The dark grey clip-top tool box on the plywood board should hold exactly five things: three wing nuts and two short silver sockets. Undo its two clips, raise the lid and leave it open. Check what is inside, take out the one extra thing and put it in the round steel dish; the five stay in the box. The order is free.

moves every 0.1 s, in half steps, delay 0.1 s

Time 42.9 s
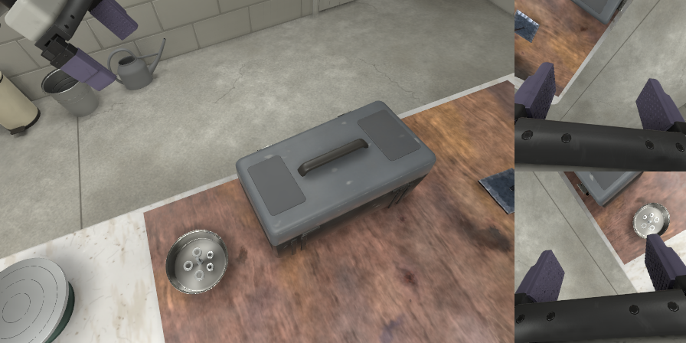C558 R444564340549587499490505401094e360563377 L572550382488599488428500569094e598531463

hold
B500500506
B500500521
B500500539
B500500550
B500500549
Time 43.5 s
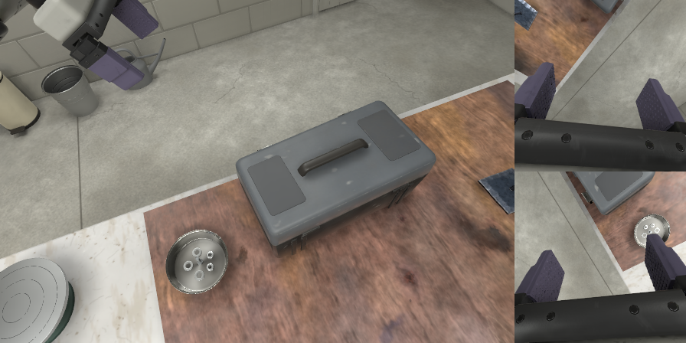C558 R459564339549587504500505400094e371563367 L582550394490599487421500562094e600531477

B500500538
B500500519
hold
hold
hold
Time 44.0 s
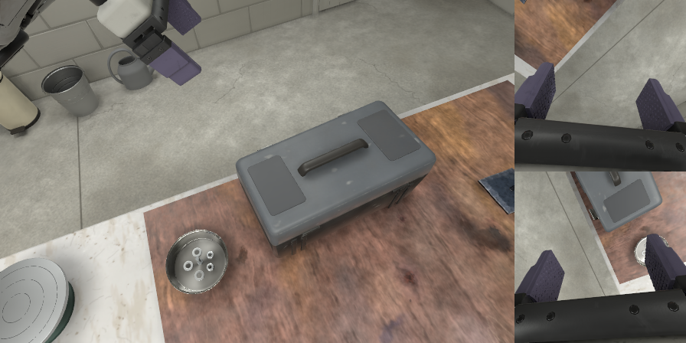C558 R469564340548587508507505400094e380563362 L588550403491599486417500556094e600531487

hold
hold
R500504500 L500504500
R500514500e500514500 L500514500e500514500
R500526500e500526500 L500526500e500526500
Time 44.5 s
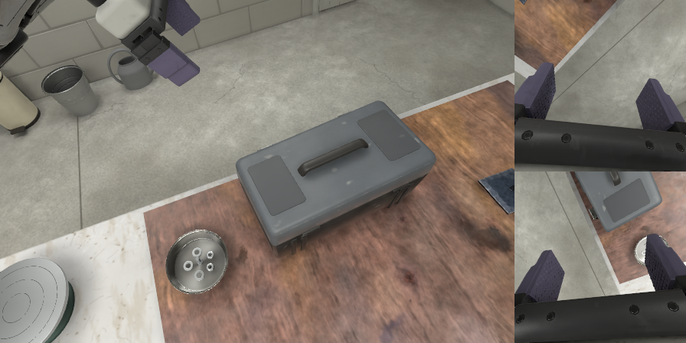C558 R469566340548587508507505400094e380564362 L588552403491599486417500556094e600532487

R500536500e500536500 L500536500e500536500
R500542500e498540501 L500542500e500540500
R500552500e498548501 L500552500e502548501
R500546500e498544501 L500548500e502544501
R500538500e500536500 L500538500e500538500
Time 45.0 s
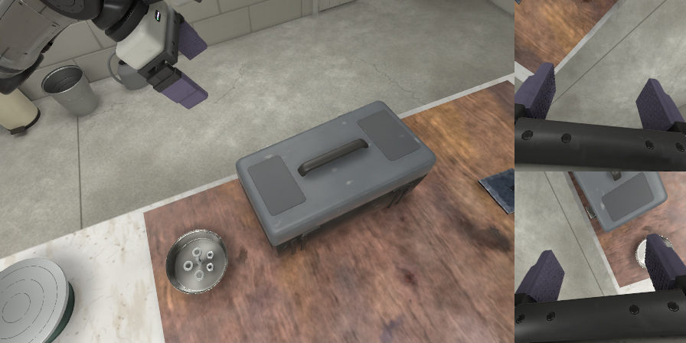C558 R469578340548587508507505400094e380575362 L588564403491599486417500556094e600544487

R500536500e500536500 L500536500e498538501
R500542500e500544500 L498542501e500542500
R500542500e500542500 L498542501e500542500
R500540500e500540500 L500540500e500540500
R499538498e500540500 L502538499e500540500
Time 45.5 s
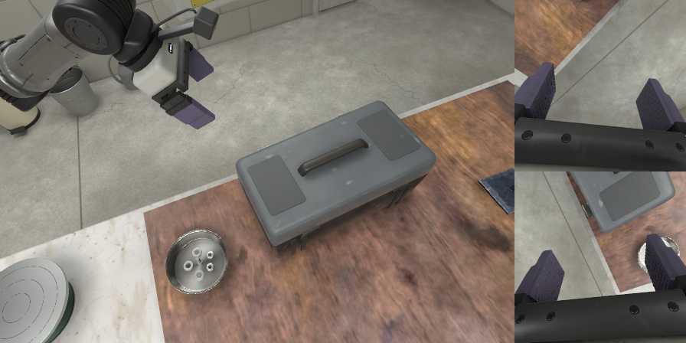C558 R469588340548587508507505400094e379586362 L588575403491599486417500556094e600554487

R500540500e500540500 L500540500e500540500
R500542500e500540500 L500542500e500540500
R500538500e500540500 L500538500e500540500
R500536500e500538500 L500536500e500538500
R500536500e500538500 L500536500e500538500
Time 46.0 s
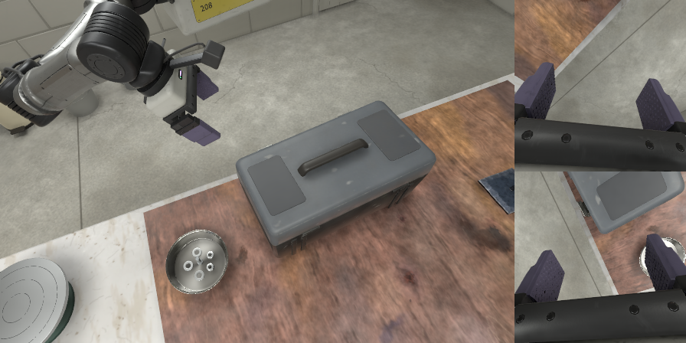C558 R469600340548587508507505400094e380597362 L588586403491599486417500556094e600565487

R500540500e500540500 L500540500e500538500
R500540500e500538500 L500538500e500538500
R500538500e500538500 L500536500e500538500
R500536500e500538500 L500538500e500538500
R500532500e502536499 L500534500e498536501
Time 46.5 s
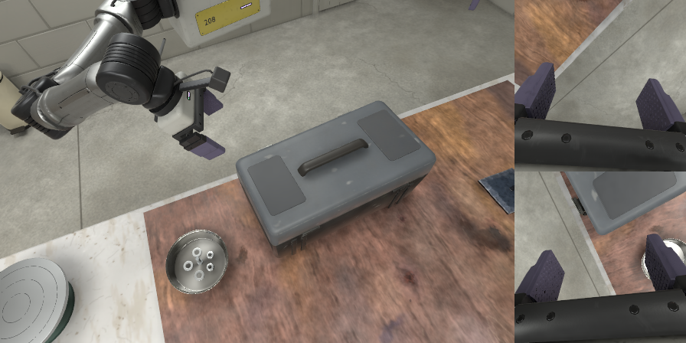C558 R469611340548587508507505400094e380608362 L588597403491599486417500556094e600576487

R500524500e504530499 L500524500e498530499
R500512500 L500512500e498516499
Le500504500
hold
hold
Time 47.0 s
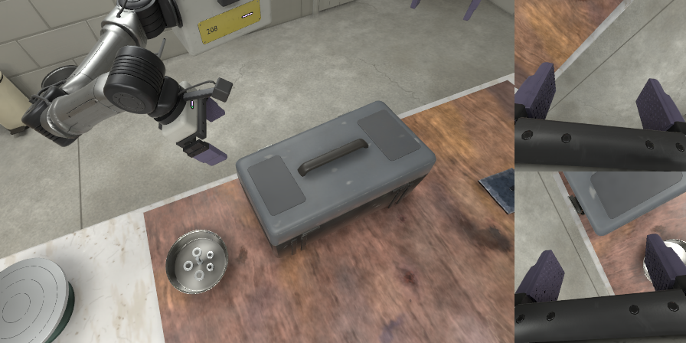C558 R469613340548587508507505400094e380612362 L588599403491599486417500556094e600580487

hold
hold
hold
R505502503501502502500
R510506505499508504500
R517508510500512506500e510490497 Le500502500
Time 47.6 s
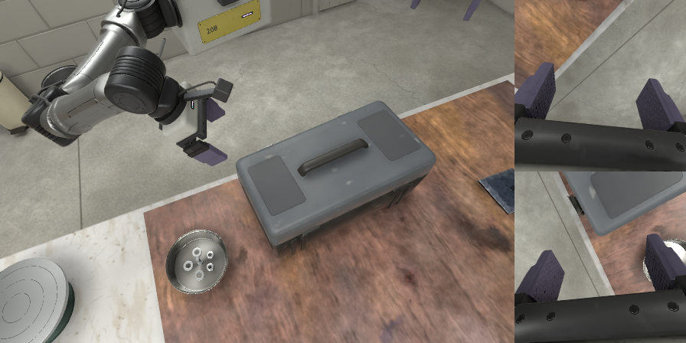C558 R470613340547588506505505400094e381611361 L588599403491599486417500556094e600580487

R523510514500516506500e511482495
R528512517498520509500e515480496
R533514522496524509500e521480494
R536518525496528509500e521478494
R537522529495532510500e527468494
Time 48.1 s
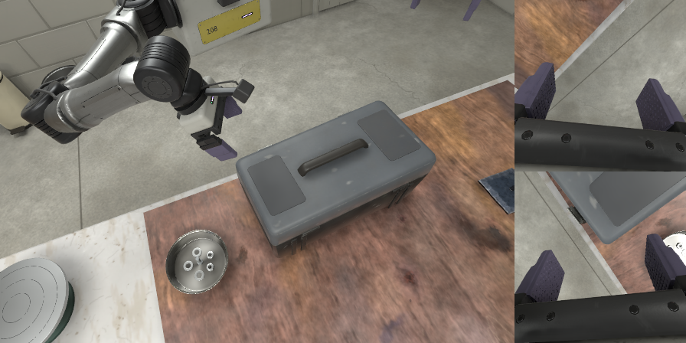C558 R477616345541591497487503401094e386606360 L588599403491599486417500556094e600580487

R535522529494534508500e530466496
R534522532491536507500e528464496
R532522532490538503500e529456498
R528526534490538501500e529454500
R524530533487538498500e530456502
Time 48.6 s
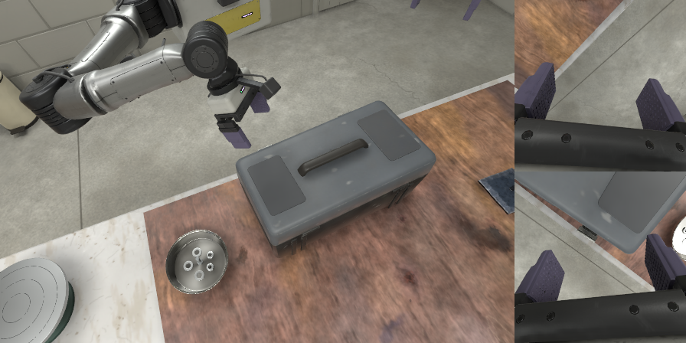C558 R487623353531593478454494411094e393595359 L588599403491599486417500556094e600580487

R518528532486538496500e530454504
R513526530487536491500e529454506
R507526525488534489500e523454508
R503526524488532489500e524452510
R498524521490530486500e522454512
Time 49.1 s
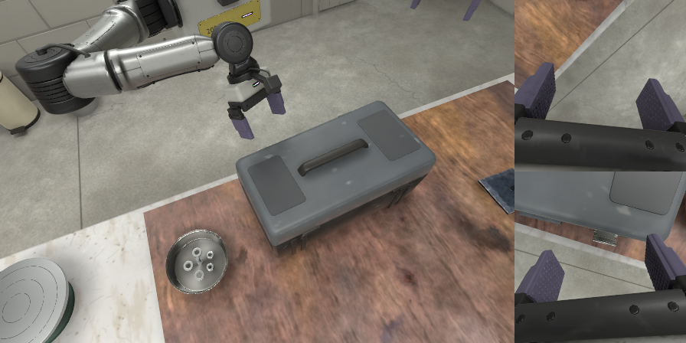C558 R491631361526587457427489433094e401583361 L588599403491599486417500556094e600580487

R493522519492528486500e518456513
R490520515492524486500e516460512
R487518514494520487500e514464513
R487516512497518488500e512468513
R486512508497516490500e510472512
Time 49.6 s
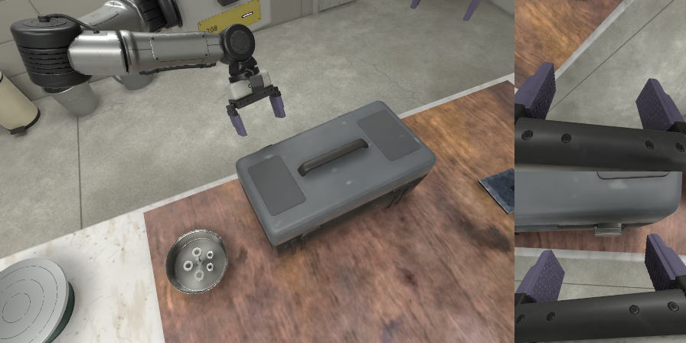C558 R488636366525580445412495452094e405572364 L588599403491599486417500556094e600580487

R487510506497512490500e507476510
R490508503498510492500e507482509
R494506502499506496500e506490507
R496502501e501494504
hold
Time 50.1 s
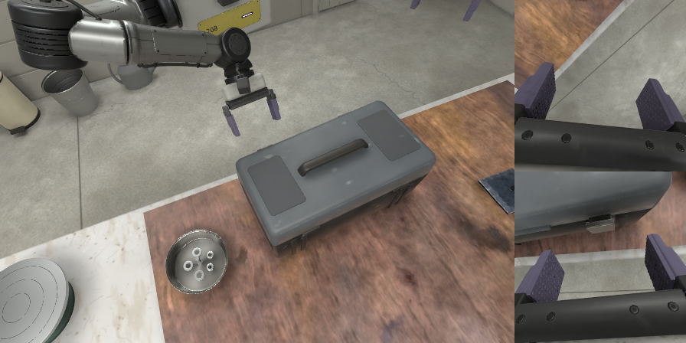C558 R486638367525577441408500461094e406568366 L588599403491599486417500556094e600580487

R500500500
hold
hold
R507524488498502499462
R511548474495502497500
R513552467
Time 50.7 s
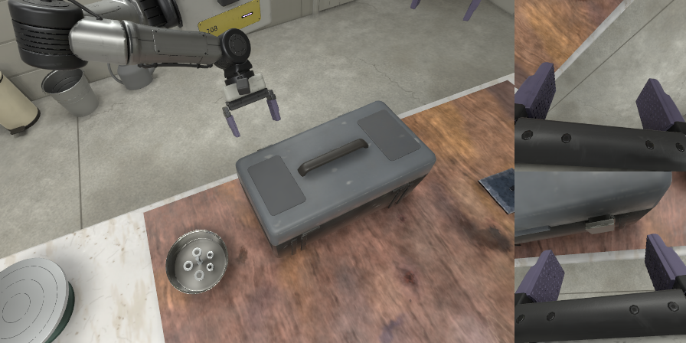C558 R487644364525576440408500462090e408572364 L588599403491599486417500556094e600580487

R513544471496500499500e518528489
R510532476e517520493
R507518481e505512495
R503506489e501506498
R501502496e500502500
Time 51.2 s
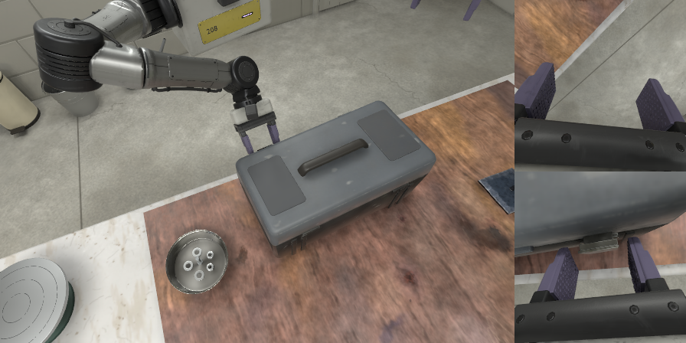C558 R489651358525574438408500462056e410577362 L588599403491599486417500556094e600580487

hold
R500500500500500500478
hold
hold
hold
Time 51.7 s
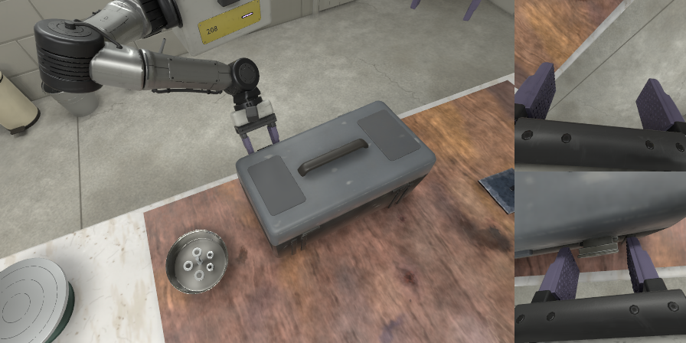C558 R489651358525574438408500462056e410577362 L588599403491599486417500556094e600580487

hold
hold
hold
hold
R500502500498502499494
R499504502486502494500
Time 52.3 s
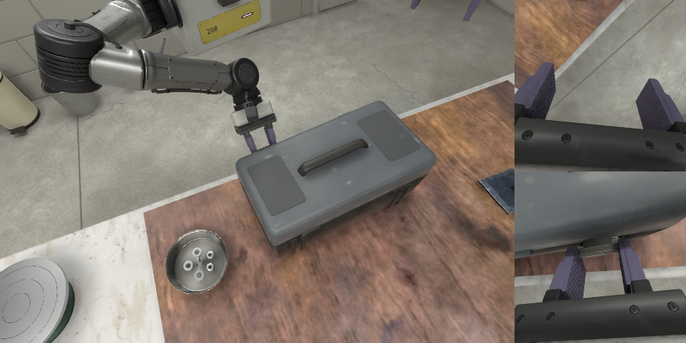C558 R489651358526574438408500462040e410577362 L588599403491599486417500556094e600580487

R497508505474502489500
R496510507470500488500
R496512509472500489500e532522495
R496516514479502491500e532520495
R494522516486502494500e527524494
